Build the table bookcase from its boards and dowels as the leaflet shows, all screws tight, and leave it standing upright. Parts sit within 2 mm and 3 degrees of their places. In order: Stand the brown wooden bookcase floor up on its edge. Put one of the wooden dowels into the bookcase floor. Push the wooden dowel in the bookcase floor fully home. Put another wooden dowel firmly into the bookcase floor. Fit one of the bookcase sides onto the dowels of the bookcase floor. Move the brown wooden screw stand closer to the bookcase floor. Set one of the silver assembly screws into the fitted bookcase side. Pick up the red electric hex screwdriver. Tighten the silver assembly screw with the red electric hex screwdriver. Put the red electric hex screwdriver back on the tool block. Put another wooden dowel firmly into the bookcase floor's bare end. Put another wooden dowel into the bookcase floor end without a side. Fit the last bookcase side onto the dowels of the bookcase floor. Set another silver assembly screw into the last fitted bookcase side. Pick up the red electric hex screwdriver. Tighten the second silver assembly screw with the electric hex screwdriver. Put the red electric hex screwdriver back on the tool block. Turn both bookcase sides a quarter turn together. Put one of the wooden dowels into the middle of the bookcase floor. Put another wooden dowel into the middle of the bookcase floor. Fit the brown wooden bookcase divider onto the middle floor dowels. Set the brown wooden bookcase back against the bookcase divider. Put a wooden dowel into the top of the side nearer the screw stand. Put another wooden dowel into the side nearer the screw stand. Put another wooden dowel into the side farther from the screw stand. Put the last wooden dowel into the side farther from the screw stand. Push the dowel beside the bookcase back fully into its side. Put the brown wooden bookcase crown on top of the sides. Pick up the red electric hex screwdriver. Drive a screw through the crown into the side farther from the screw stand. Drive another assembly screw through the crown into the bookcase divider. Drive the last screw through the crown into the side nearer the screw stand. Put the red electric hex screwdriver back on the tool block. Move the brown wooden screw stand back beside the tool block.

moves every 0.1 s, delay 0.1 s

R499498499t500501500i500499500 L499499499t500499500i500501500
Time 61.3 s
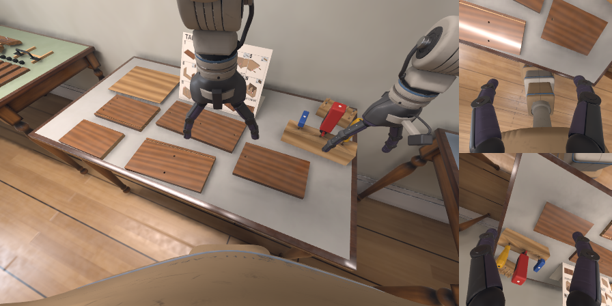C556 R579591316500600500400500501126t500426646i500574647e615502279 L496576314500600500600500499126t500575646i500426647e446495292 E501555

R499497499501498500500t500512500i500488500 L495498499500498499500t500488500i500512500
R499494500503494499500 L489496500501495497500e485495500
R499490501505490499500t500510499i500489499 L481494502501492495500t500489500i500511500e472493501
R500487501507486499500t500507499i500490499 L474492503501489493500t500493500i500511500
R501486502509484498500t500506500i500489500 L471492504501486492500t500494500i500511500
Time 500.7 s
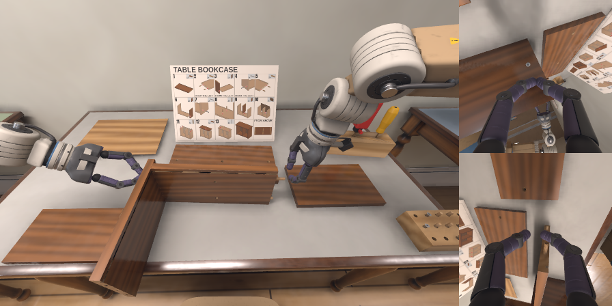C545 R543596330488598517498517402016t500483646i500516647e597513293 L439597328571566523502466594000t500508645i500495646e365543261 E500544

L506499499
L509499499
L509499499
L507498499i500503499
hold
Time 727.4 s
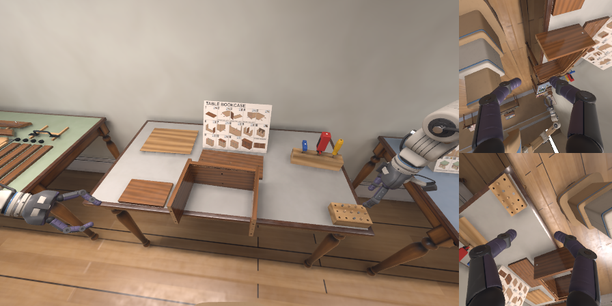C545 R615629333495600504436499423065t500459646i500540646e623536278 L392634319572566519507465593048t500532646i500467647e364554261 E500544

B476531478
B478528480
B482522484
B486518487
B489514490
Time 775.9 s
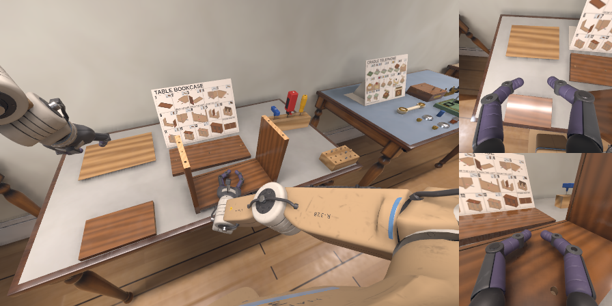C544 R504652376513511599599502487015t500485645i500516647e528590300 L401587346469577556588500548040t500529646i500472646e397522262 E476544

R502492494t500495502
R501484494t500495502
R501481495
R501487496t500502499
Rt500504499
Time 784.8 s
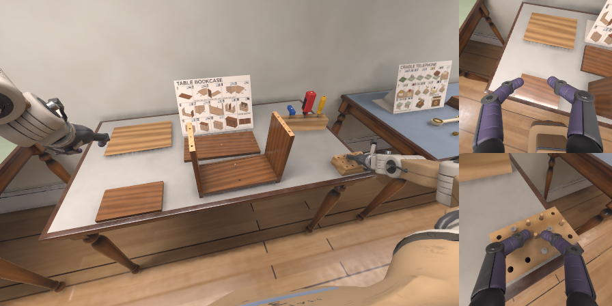C545 R646651395522564573596500471017t500483647i500516647e616571300 L401587345469577556588500548040t500529646i500472646e396522260 E476544

Rt500506500i500494500
Rt500506500i500494500
Ri500497500
Rt500504498i500494497
Rt500506496i500489494
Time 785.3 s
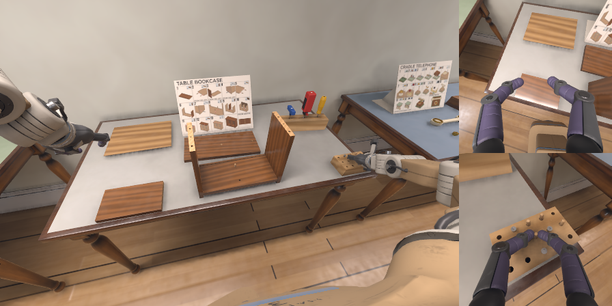C545 R646651395522564573596500471004t500490647i500511648e616571300 L401587345469577556588500548040t500529646i500472646e396522260 E476544

Rt500506496i500488494
Rt500508496
Rt500508497i500489496
hold
hold
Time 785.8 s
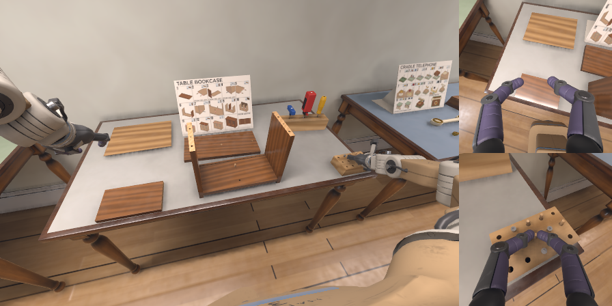C545 R646651395522564573596500471003t500491646i500510647e616571300 L401587345469577556588500548040t500529646i500472646e396522260 E476544

hold
R499491498e502491504
R499483498
R500475496
R498471492499501501500
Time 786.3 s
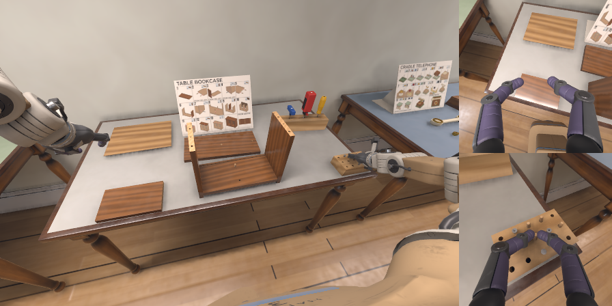C545 R645646395523564573596500471003t500491646i500510647e620564299 L401587345469577556588500548040t500529646i500472646e396522260 E476544

R494469480496502504500
R488469469493503506500
R478472463492503506500
R468476463492503506500
R460480465492502505500
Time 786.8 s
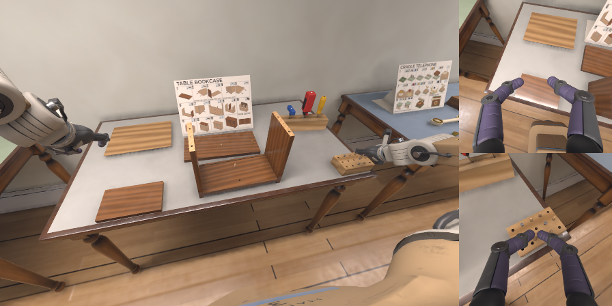C545 R638632382521572566594504466003t500491646i500510647e628541293 L401587345469577556588500548040t500529646i500472646e396522260 E476544

R455483469493501503500
R451486473494499502500
R449489476495499502500
R448491479496499502500
R447493481496498501500
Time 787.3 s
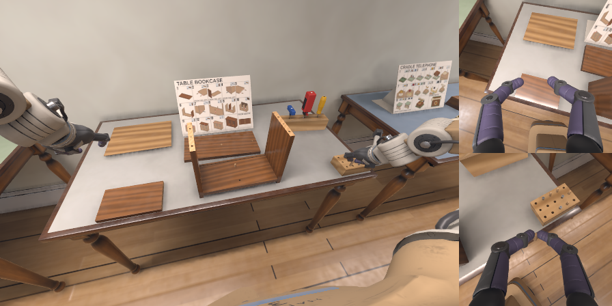C545 R614625367518579558593505464003t500491646i500510647e629534291 L401587345469577556588500548040t500529646i500472646e396522261 E476544

R446494483496497500500
R447496486497497500500
R453497489
R461498493499498499500e478537526
R464498494e475526530
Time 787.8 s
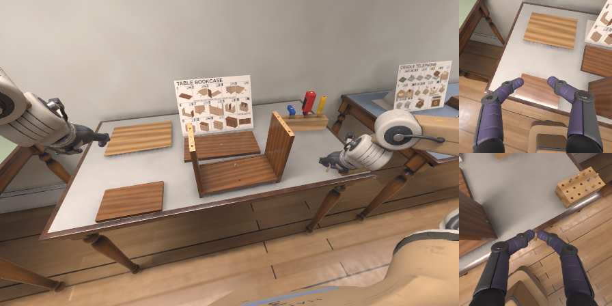C545 R588624360515582555595504468003t500491646i500510647e623551300 L401587345469577556588500548040t500529646i500472646e396522260 E476544

R467498495500498499500e474508531
R472499496e476493530
R476499496500499499500e476485529
R478499496500498499500e475483526
R479499496e473481525
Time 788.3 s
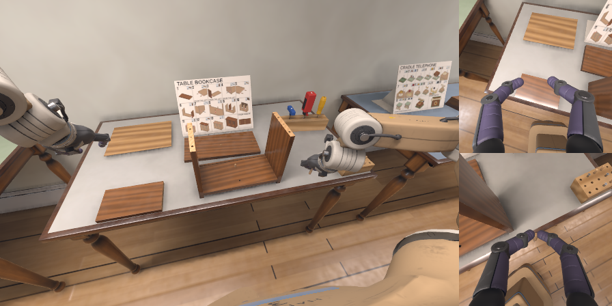C545 R573624358514582556596503472003t500491646i500510647e611549315 L401587345469577556588500548040t500529646i500472646e396522260 E476544

R470500495500498499500e460480531
R456501496501497498500e438479539
R446503497502496498500e422480536
R445504499503495498500e420482525
R445505501504494498500e425491515
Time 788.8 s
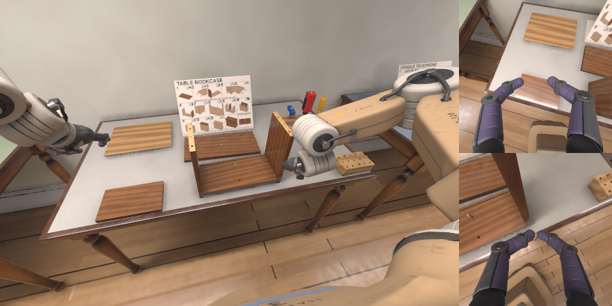C545 R552625357512580559597502478003t500491646i500510647e578538331 L401587345469577556588500548040t500529646i500472646e396522260 E476544

R446507503505494498500
R446510506506493498500
R448512510507493499500
R453513514508493499500
R460514517509492500500
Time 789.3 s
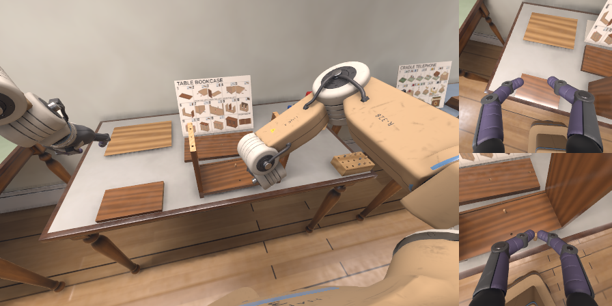C545 R524631362508572568599500489003t500491646i500510647e550544331 L402587345469577556588500548040t500529646i500472646e397522260 E476544

R470516516509493500500
R482518511507495500500
R491518505e498519497
R498515501501498501500e506515499
R501510499e506510500
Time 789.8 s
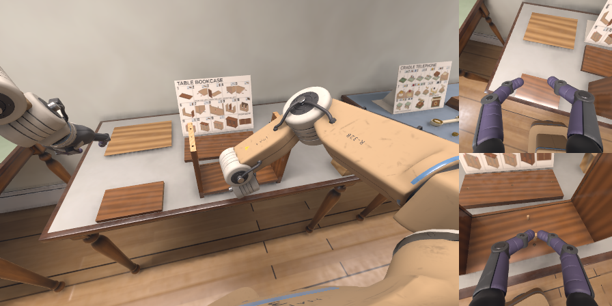C545 R512640369503564576600499497003t500491646i500510647e544554328 L402587345469577556588500548040t500529646i500472646e397521260 E476544

R502503499
hold
hold
hold
hold
hold
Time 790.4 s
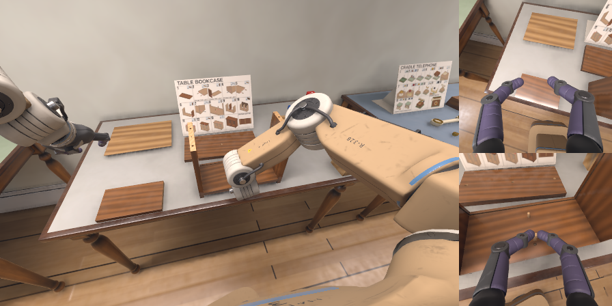C545 R512642369501564577600500498003t500491646i500510647e545555328 L402587345469577556588500548040t500529646i500472646e397521260 E476544

hold
hold
R501499498
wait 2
R500500499
R500505498501500499500
R500510497502500498500e496514495
R500511497503500497500e495517494
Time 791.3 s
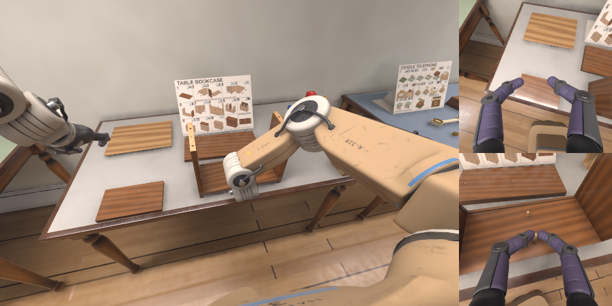C545 R512645369502563577600499498003t500491646i500510647e544558327 L402587345469577556588500548040t500529646i500472646e397521260 E476544

R500510498503500497500e496516494
R500509498
R500508498
R501505498
R501503498
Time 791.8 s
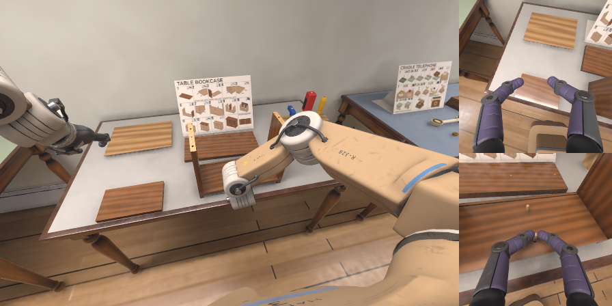C545 R512650368504561579600496498003t500491646i500510647e543564325 L402587345469577556588500548040t500529646i500472646e397522260 E476544

hold
hold
R501501499
hold
Rt500508497i500486494
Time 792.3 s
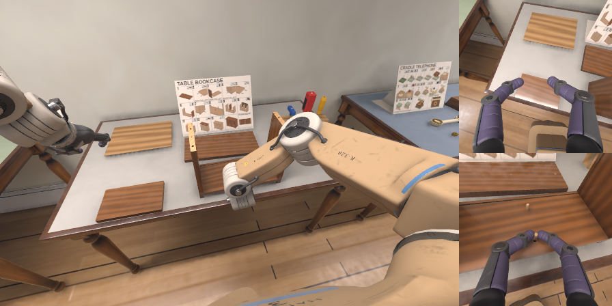C545 R512651369504561579600496498003t500491646i500510647e543564325 L402587345469577556588500548040t500529646i500472646e397522261 E476544

R501500499t500513494i500479490
R501501499t500514493i500478488
R501502499
R501503498i500478489
R501503499
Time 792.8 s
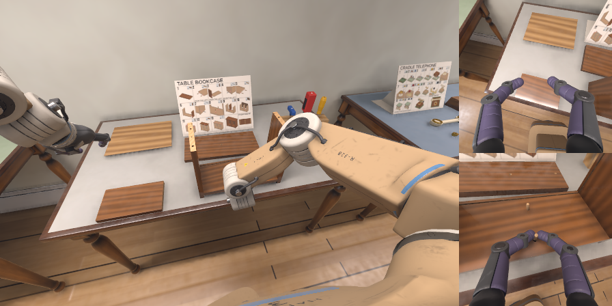C545 R512652368504561579600496498000t500495644i500505644e542564325 L402587345469577556588500548040t500529646i500472646e397522261 E476544

R501500500t500511495i500484492e503503500
R501500498i500483492e506504501
R501500498e504503500
hold
Ri500483491
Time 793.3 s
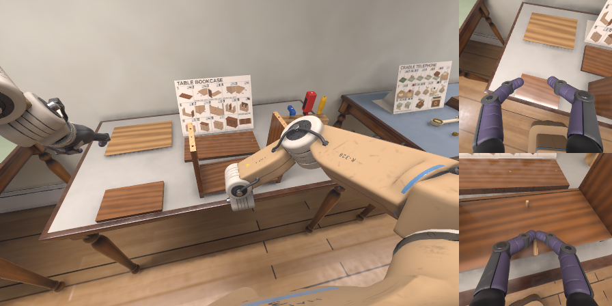C545 R512653368504561579600496498000t500494645i500505645e544566325 L402587345469577556588500548040t500529646i500472646e397522260 E476544

Rt500512494
R500494498t500508496i500488494
R500488498t500501499i500499499
R501482498t500500499i500500499
R501476497i500499500
R500474497i500499500
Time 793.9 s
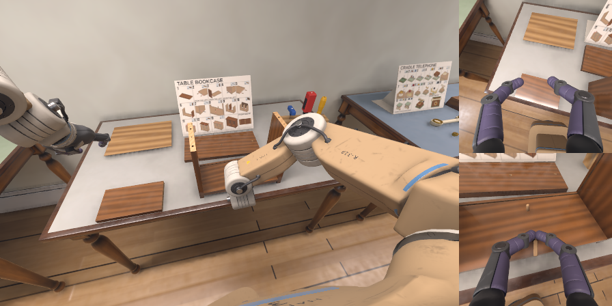C545 R512648368504562579600496498000t500493645i500507645e546563326 L402587345469577556588500548040t500529646i500472646e397522260 E476544

R500475498t500501500
R500483498t500500501i500499501
Rt500501501
Rt500498500i500501500
Rt500505497i500492496
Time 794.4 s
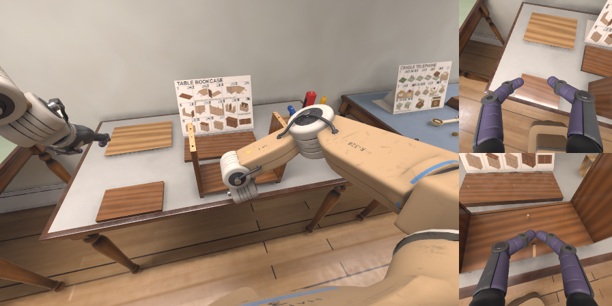C545 R512639368504562579600496498000t500492646i500507647e547561327 L402587345469577556588500548040t500529646i500472646e397522260 E476544

Rt500510495i500486493
Rt500504499i500492497
Rt500481507i500515505
Rt500454507i500541507
Rt500445503i500565502
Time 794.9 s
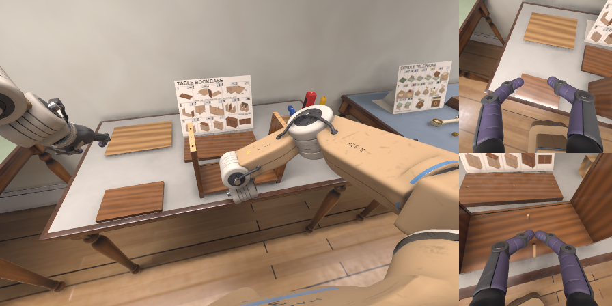C545 R512640368504561579600496498028t500474652i500519650e546561327 L402587345469577556588500548040t500529646i500472646e397522260 E476544

Rt500454496i500547499
Rt500473494i500534494
Rt500488496i500515495
Rt500494498
Rt500500499i500501499
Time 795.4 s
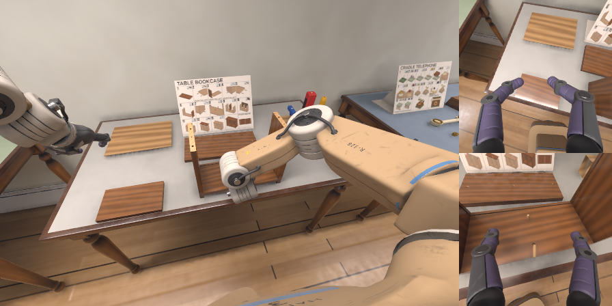C545 R512640368504561579600496498126t500427647i500573647e546561327 L402587345469577556588500548040t500529646i500472646e397522260 E476544

R501496498500503501500t500511499i500489499
R500494498500506503500
R499492498500511506500t500511499i500490499e482492497
R499490498500515507500t500508500i500489500e468479495
R500488498501517508500t500506500i500488500e464475492 L500498498
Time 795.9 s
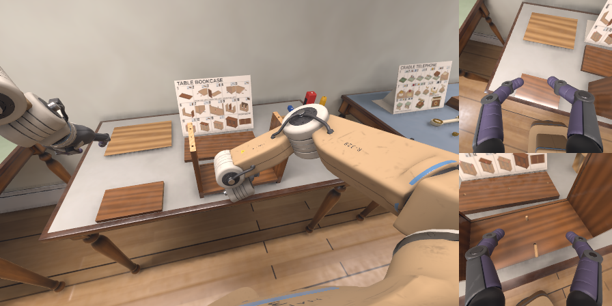C545 R511637367510562578599504484102t500440646i500559647e539557326 L402587345469577556588500548040t500529646i500472646e397522260 E476544

R500487498501518508500t500505500i500488500e470480491
R500488498500518508500t500505500i500489499e476484491
R500489499500518508500t500507500i500488494e481488492
R500490499500518508500t500508500i500488489e483489492
R500491498500518508500t500508499i500487485e486491493
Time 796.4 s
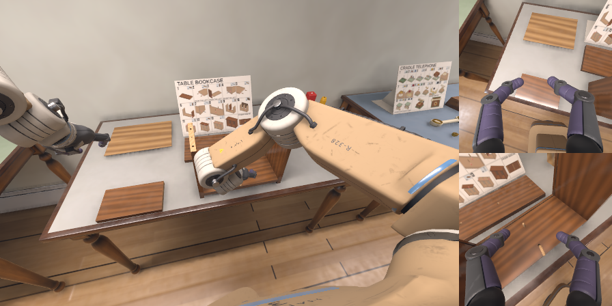C545 R512632367525564572586519453072t500450646i500539641e528548322 L402587345469577556588500548040t500529646i500472646e397522260 E476544

R500490498500518508500t500508496i500489489e487492493
R501492498500518508500t500508492i500490494e486492492
R500492499501518509500t500508490i500490498e489492493
R500492499501517509500t500512488i500489500
R501493498500517508500t500510491i500495500
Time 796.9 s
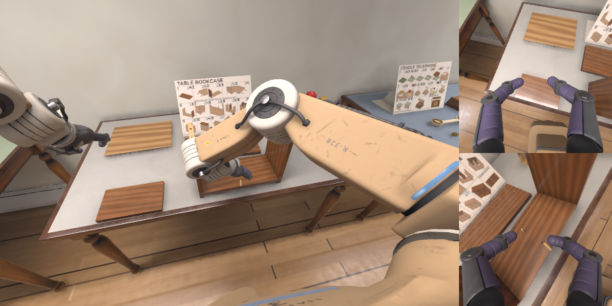C545 R512629367537569563563531429041t500465635i500523630e523544319 L402587345469577556588500548040t500529646i500472646e397522260 E476544

R501494498500518508500t500508495i500495500
R501495498500518508500t500505499
R501495498500517508500t500505500
R501495499501517509500t500506500
R502496499501517509500t500504499i500499499
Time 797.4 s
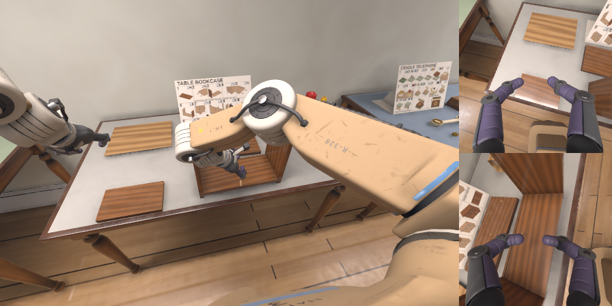C545 R512627366544575549531539413026t500476630i500518630e521544318 L402587345469577556588500548040t500529646i500472646e397522260 E476544

R502497498500517508500t500501500i500499500
R501497498500517508500t500504500
R501497498501517509500t500502499i500496499
R502498498501517509500t500501500i500501500
R503498498500517508500t500502499i500498499
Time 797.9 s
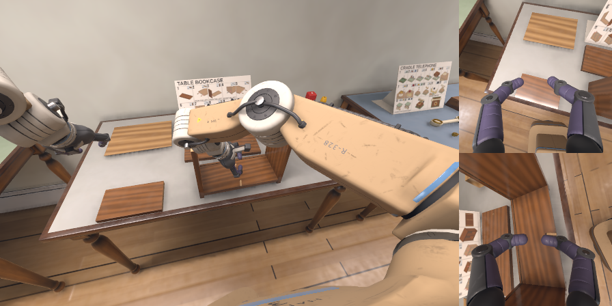C545 R512626365545582536496542409019t500480629i500516630e520544317 L402587345469577556588500548040t500529646i500472646e397522260 E476544

R502499497500518508500t500502501i500502501
R502499498500517509500
R503500497500517509500
R504501497501517509500
R503501497501517508500e500501500
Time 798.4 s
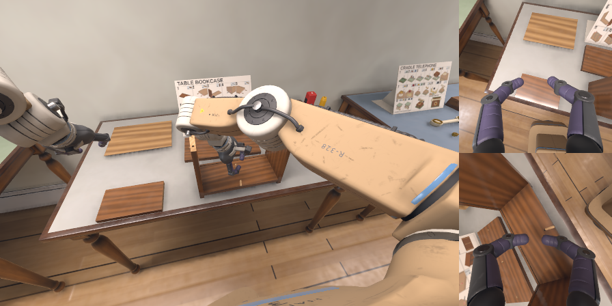C545 R512627365541589522461539417019t500482630i500517631e519546317 L402587345469577556588500548040t500529646i500472646e397522260 E476544

R503501497500517508500
R503501497500517509500e505498505
R504503497500518509500e509495507
R504503497500518509500e510497507
R504504496500517509500e512502509
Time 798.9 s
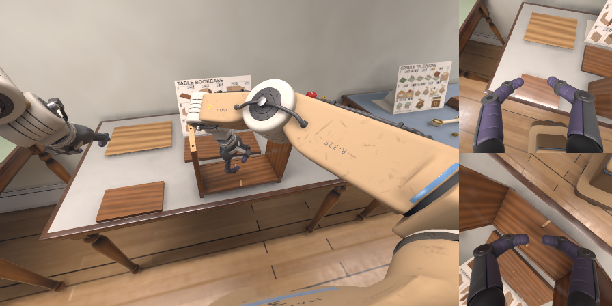C545 R512629364532594510431531434019t500482630i500517631e523543319 L402587345469577556588500548040t500529646i500472646e397521260 E476544

R503504497501517509500
R503505496501518509500
R503505496500517509500
R504506497500517509500
R503507497500517509500
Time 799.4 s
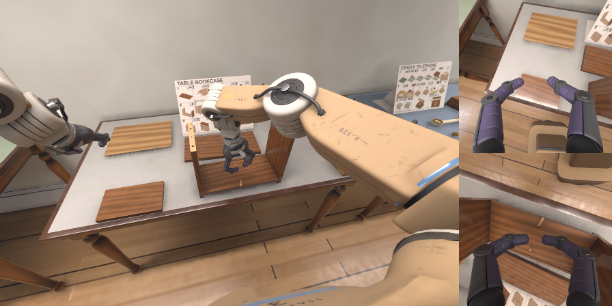C545 R512633364519598503410518461019t500482630i500517631e533544325 L402587345469577556588500548040t500529646i500472646e397521260 E476544

R503507497500517509500
R503507497500517508500
R503508497500517508500
R502509497501516509500
R502513497501513507500
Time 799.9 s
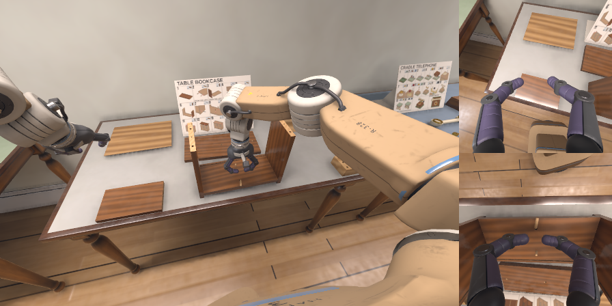C545 R512638363504600500400504491019t500482630i500517631e546547330 L402587345469577556588500548040t500529646i500472646e397521260 E476544

R501519498500508504500
R501521498
R500517498
R500510498
hold
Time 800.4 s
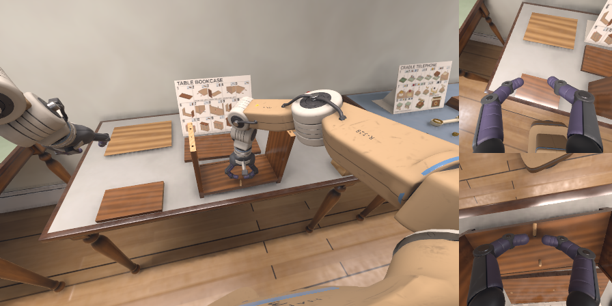C545 R512648363501600499400501498019t500482630i500517631e546554329 L402587345469577556588500548040t500529646i500472646e397522260 E476544

hold
hold
hold
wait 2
R501505498
R502512498500501501500
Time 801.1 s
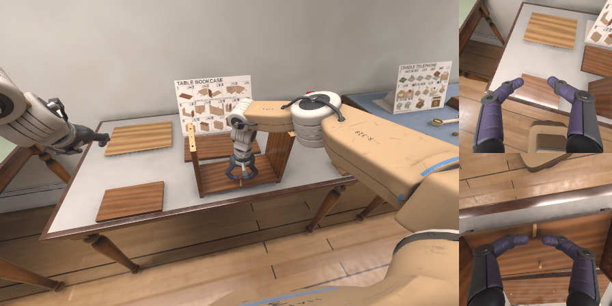C545 R512649363500600500400500498019t500482630i500517631e546554329 L402587345469577556588500548040t500529646i500472646e397521260 E476544

R502514498
R502512498
R501509498501500500500
R501507497
R500504497
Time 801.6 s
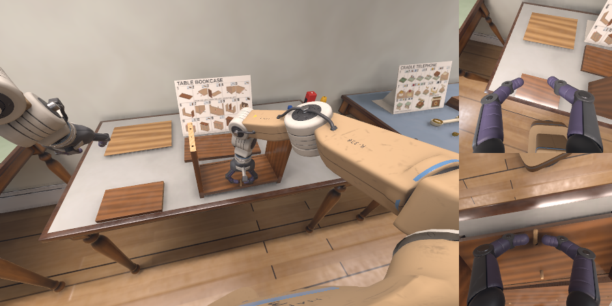C545 R512656363500600500400500499019t500482630i500517631e544559327 L402587345469577556588500548040t500529646i500472646e397521260 E476544

R501502498
R501501498
hold
hold
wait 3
R502497496
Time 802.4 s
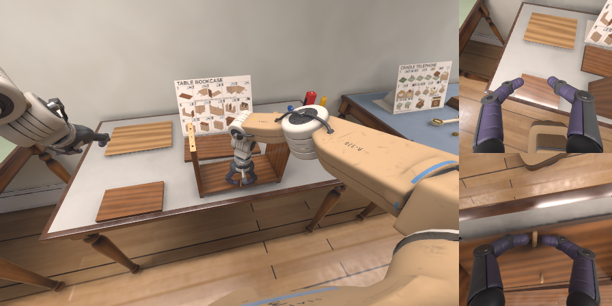C545 R512657364499600500400499499019t500482630i500517631e543560326 L402587345469577556588500548040t500529646i500472646e397521260 E476544

hold
hold
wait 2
R501499497
hold
R501499498
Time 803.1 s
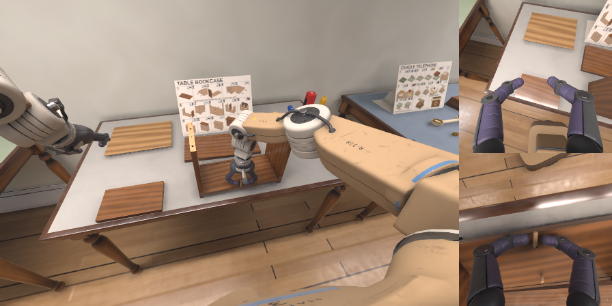C545 R512657363500600500400500499019t500482630i500517631e544560327 L402587345469577556588500548040t500529646i500472646e397521260 E476544

R501499498
R501500497
hold
R501499498
R501499498
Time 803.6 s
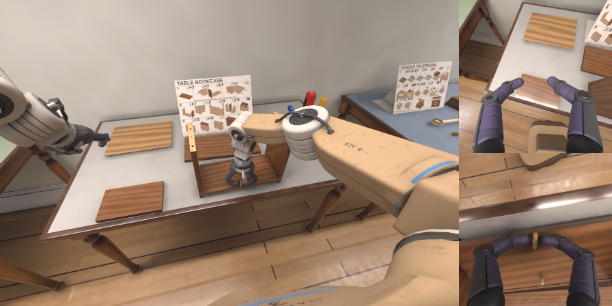C545 R512658363500600500400500499019t500482630i500517631e543560326 L402587345469577556588500548040t500529646i500472646e397521260 E476544

hold
R501499497
R501500497
hold
R501498497
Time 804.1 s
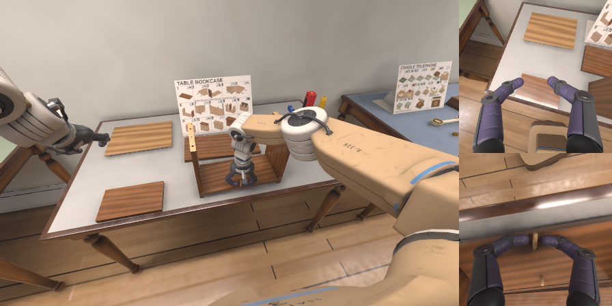C545 R512658363500600500400500499019t500482630i500517631e542561326 L402587345469577556588500548040t500529646i500472646e397522260 E476544

hold
hold
hold
hold
hold
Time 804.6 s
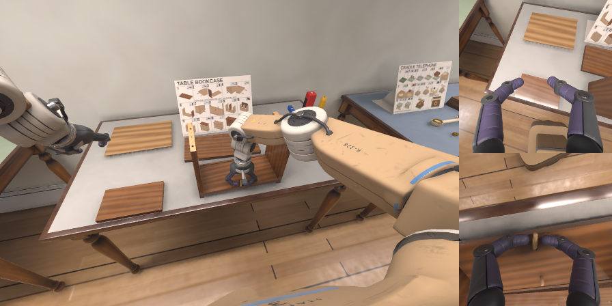C545 R512658363500600500400500499019t500482630i500517631e542561326 L402587345469577556588500548040t500529646i500472646e397522260 E476544

Rt500504500i500496500
Rt500505500i500495500
Ri500495500
Rt500503500i500495500
Rt500503500i500495500
Rt500503500i500495500
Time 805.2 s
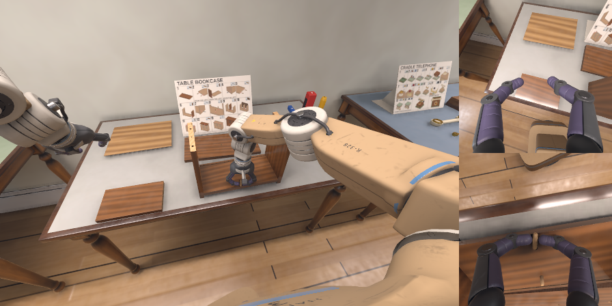C545 R512658363500600500400500499008t500487630i500511631e542561326 L402587345469577556588500548040t500529646i500472646e397521260 E476544

R501499497t500504500i500495500
Rt500499499i500499499
Rt500501498i500496497
Rt500502498i500495497
hold
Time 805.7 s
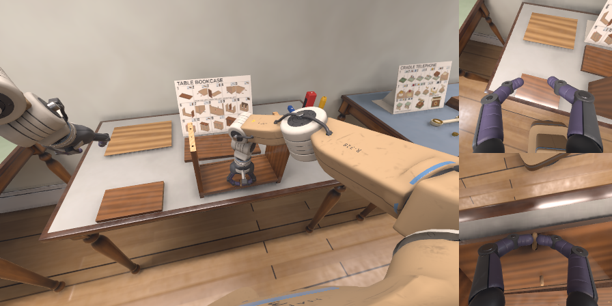C545 R512658363500600500400500499003t500488629i500508630e542561326 L402587345469577556588500548040t500529646i500472646e397522260 E476544

hold
Rt500503499
hold
R502499498
hold
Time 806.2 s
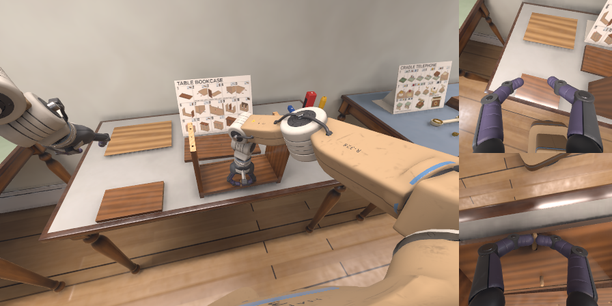C545 R512658363500600500400500499002t500489629i500508630e542561326 L402587345469577556588500548040t500529646i500472646e397522260 E476544

hold
hold
hold
R501499497
hold
hold
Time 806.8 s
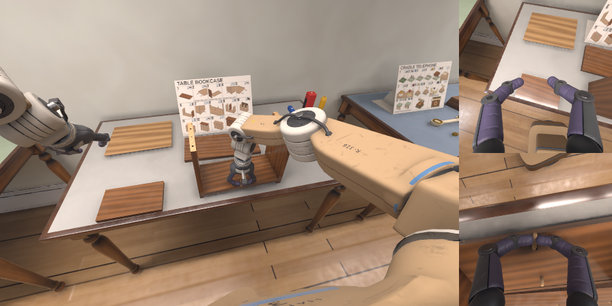C545 R512658364500600500400500499002t500489629i500508630e542561326 L402587345469577556588500548040t500529646i500472646e397522260 E476544

hold
R502497497
R502494497
R501491497
R501488498t500503499i500495498
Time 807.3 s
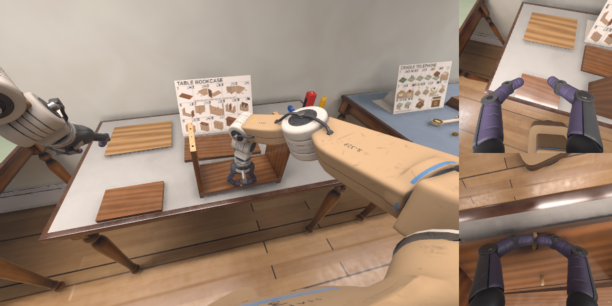C545 R512657363500600500400500499002t500489629i500508630e543560327 L402587345469577556588500548040t500529646i500472646e397522260 E476544

R501487497t500504498i500494497
R501488497i500493496
R502488498t500505497i500492495
R501488497
R501488497
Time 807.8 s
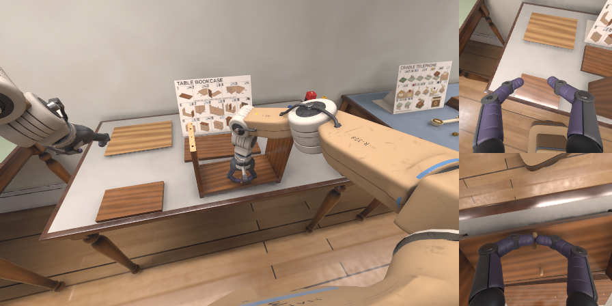C545 R512652363500600500400500499002t500490630i500508630e546556328 L402587345469577556588500548040t500529646i500472646e397521260 E476544

R501489498
R501492498
R501496497
hold
hold
